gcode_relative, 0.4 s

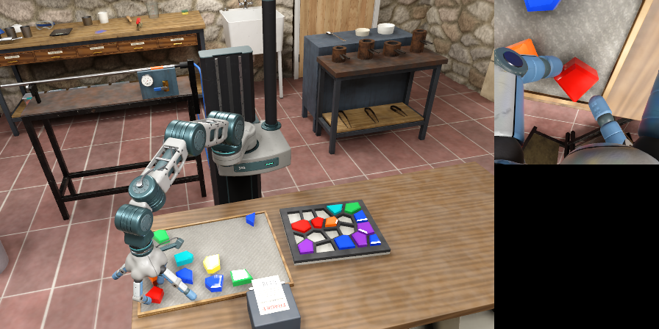R 645 -364 846, 0 0 -100, 86 -51 0, 50, tips 0 -34 157, 124 0 138, 0 35 157, -124 0 138. Base. Camera 1409 -202 1729, -82 14 -55, 20 98 -5

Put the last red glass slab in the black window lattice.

G91 G1 X0.3 Y-0.2 Z-9.2 A0.0 B0.0 C0.0 S36.1
M100 (thumb) 0.0 5.5 0.0
M100 (middle) 0.0 -5.4 0.0
